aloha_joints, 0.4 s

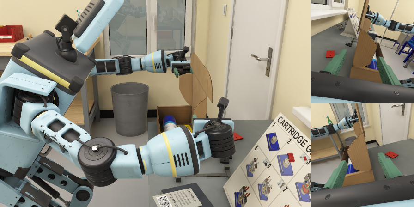R joints 108 47 -58 59 -30 82 -77, 639 -259 216, 4 99 -15, 100 -4 -1, 70. L joints 109 48 -61 59 -28 82 -80, 636 265 213, 4 -99 -14, -100 -4 0, 70. Torso joints 281. Base. Camera 442 -1139 616, 3 93 -36, 100 -3 0
[1.898, 0.835, -1.057, 1.036, -0.488, 1.428, -1.388, 0.63, 1.888, 0.816, -1.014, 1.036, -0.529, 1.429, -1.351, 0.64, 0.281, 0.000, 0.000, 0.000]

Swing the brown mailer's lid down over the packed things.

[1.991, 0.641, -1.072, 0.663, -0.526, 1.629, -1.473, 0.63, 1.983, 0.631, -1.031, 0.676, -0.566, 1.619, -1.443, 0.64, 0.281, 0.000, 0.000, 0.000]
